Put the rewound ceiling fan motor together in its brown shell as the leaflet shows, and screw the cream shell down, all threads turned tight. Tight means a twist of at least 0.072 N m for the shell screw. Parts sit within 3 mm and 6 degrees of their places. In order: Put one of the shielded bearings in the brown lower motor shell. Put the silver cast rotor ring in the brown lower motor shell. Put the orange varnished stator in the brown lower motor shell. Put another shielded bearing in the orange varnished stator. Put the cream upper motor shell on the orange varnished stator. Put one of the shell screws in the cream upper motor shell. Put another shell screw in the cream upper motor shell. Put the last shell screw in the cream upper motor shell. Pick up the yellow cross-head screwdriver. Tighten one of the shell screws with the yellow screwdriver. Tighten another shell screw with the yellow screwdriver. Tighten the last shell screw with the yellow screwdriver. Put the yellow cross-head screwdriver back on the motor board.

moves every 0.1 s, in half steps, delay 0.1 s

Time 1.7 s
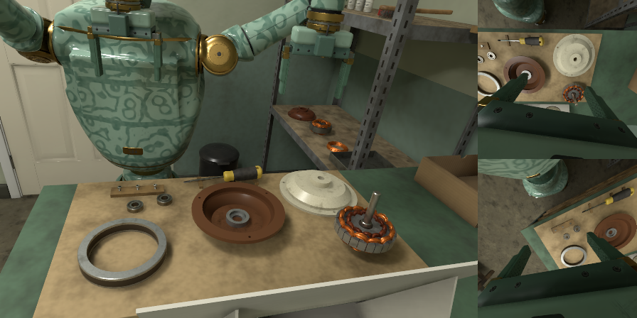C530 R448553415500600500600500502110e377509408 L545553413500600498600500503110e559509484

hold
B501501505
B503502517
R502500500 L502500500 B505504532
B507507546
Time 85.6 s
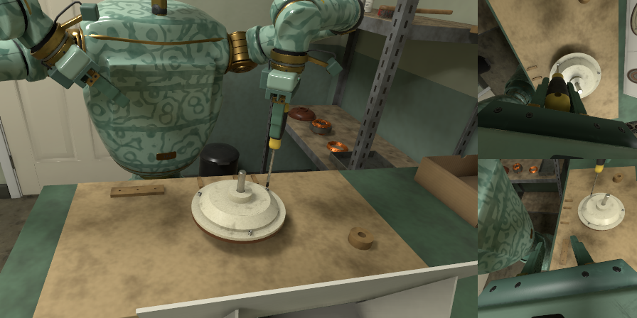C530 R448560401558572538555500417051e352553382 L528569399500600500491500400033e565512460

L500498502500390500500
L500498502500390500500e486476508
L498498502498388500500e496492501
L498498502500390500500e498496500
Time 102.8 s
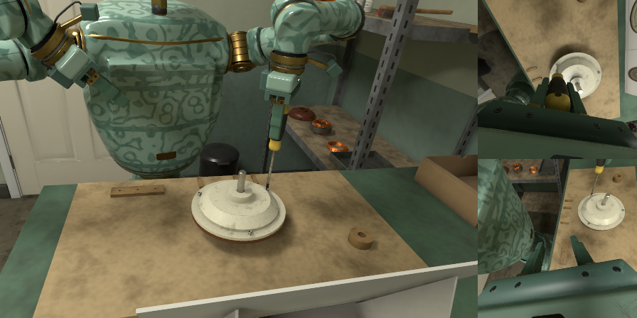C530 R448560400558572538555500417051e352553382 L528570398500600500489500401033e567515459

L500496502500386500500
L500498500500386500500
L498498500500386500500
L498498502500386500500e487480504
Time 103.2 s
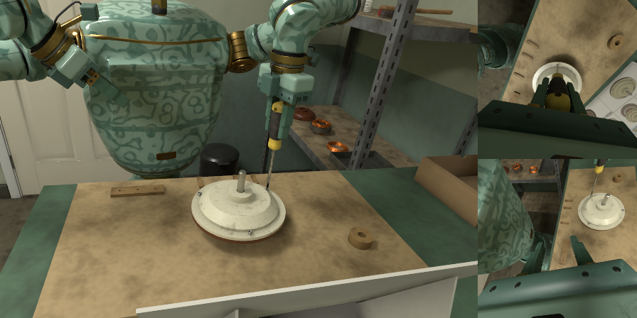C530 R448560401558572538555500417051e352553382 L528570398500600500562500422033e564509461

L500498502498384498500e498498500
L500498500500386500500e502504498
L498498500500386500500e500502498
L498500500500384500500e498498500
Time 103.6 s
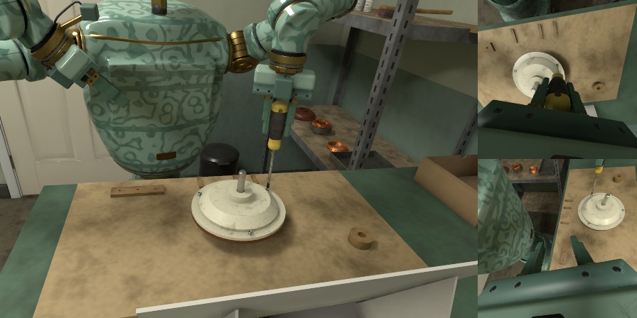C530 R449560400558572538555500417051e352553382 L528570398499600500600501509033e562506461

L500500500500384500500e500500500
L500498500500386500500e500500500
L500498500500392500500e502504498
L500504500498418498500
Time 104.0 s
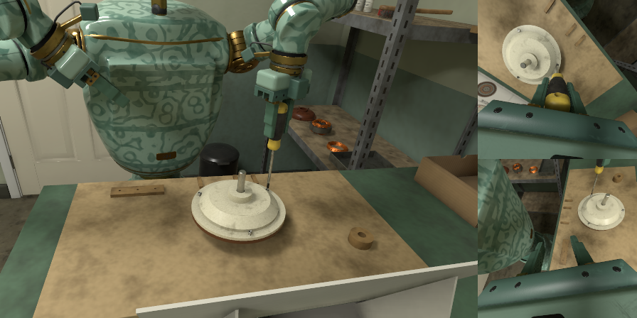C530 R448560400558572538555500417051e352553382 L528570398499600500565500576033e562506461

L500508502498452498500e498498500
L500508502500492500500
L500506502500528500500
L500506502500568500500
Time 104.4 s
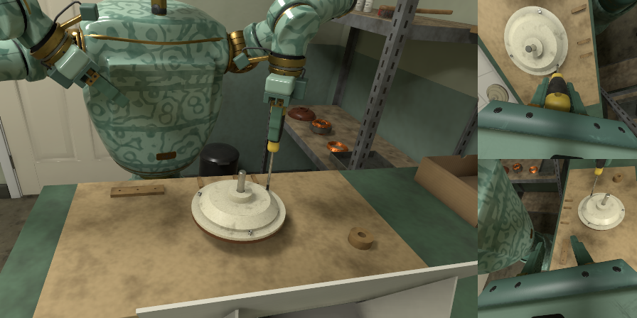C530 R448560401558572538555500417051e352553382 L527571398499600500534500594033e563507461

L500504502500600500500
L500504502500612502500
L502504500500614502500
L500504500500614502500
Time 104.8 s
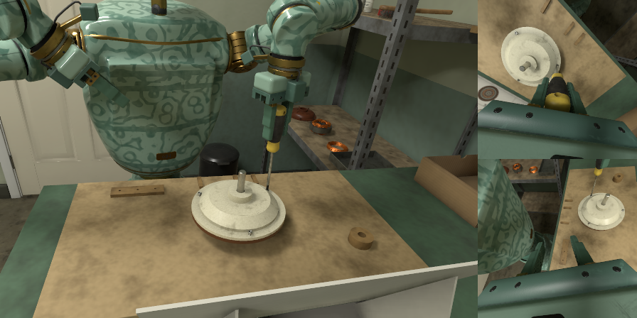C530 R448560401558572538555500417051e352553382 L527571398500600500588500547033e567516459

L500504502500614500500
L500502502500614502500
L502502500500616502500
L502502500500616502500
